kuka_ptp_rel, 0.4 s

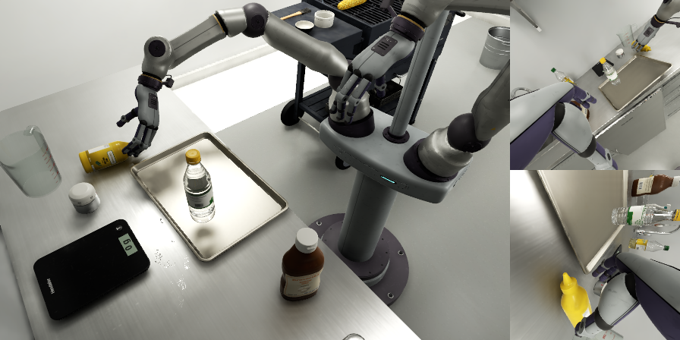R joints 26 39 62 -151 -41 33, 707 -464 81, 67 -39 -63, 27 92 -27, 91, tips 17 -2 137, 27 104 138, 5 106 138, -17 107 134. L joints -54 7 98 -38 65 47, 390 42 288, 0 0 -100, -97 23 0, 106, tips 17 12 136, 28 -115 137, 5 -116 138, -18 -116 134. Camera 1025 349 768, -49 -49 -72, -70 72 -1

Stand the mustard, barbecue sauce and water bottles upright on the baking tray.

R: PTP_REL {A1 1.06, A2 11.10, A3 -18.77, A4 -2.76, A5 -7.32, A6 3.68}
R: GRIP(81.8)
R: SET_thumb({thumb_x 0.2, thumb_y -0.8, thumb_z 0.2})
R: SET_index({index_x 0.5, index_y -0.1, index_z 0.2})
R: SET_middle({middle_x 0.0, middle_y -0.8, middle_z 0.1})
R: SET_ring({ring_x -0.4, ring_y -4.0, ring_z 0.0})
